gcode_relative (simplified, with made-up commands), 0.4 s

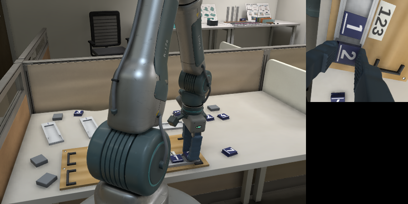R 278 -289 35, 9 -1 -100, 98 -18 9, 35. Base. Camera -401 147 532, 84 -38 -38, -41 -91 0

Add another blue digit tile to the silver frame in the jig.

G91 G1 X0.0 Y0.5 Z-3.4 A0.1 B0.1 C0.0 S49.5
